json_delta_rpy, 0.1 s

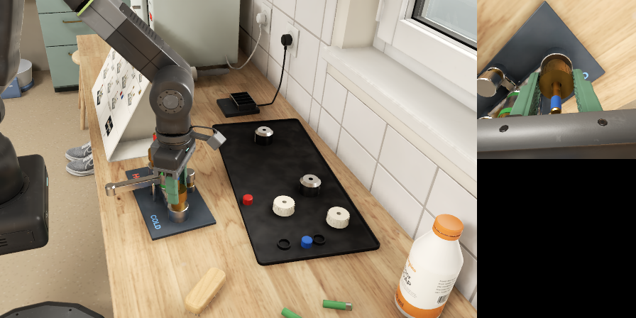R 442 -181 79, 0 0 -100, -54 -84 0, 37. Base. Camera 299 -918 670, 29 78 -56, 95 -32 4

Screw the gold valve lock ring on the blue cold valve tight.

{"arm": {"position": {"x": 0.0, "y": 0.3, "z": -0.3}, "rotation": {"roll": 0.0, "pitch": 0.0, "yaw": -11.9}, "grip": 0.25}}
